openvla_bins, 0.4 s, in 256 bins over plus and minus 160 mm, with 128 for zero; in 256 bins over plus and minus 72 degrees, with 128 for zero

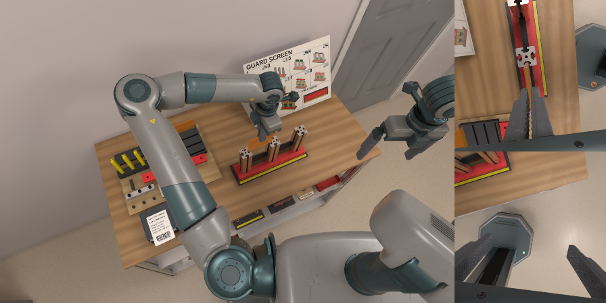R 455 9 778, 3 47 88, 100 0 -3, 128. L 123 -52 957, 4 46 89, 40 81 -43, 5. Base. Camera 1084, -3 -46 -89

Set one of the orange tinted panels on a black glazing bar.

128 128 128 128 128 128 255 128 130 133 128 128 128 0 128 128 128
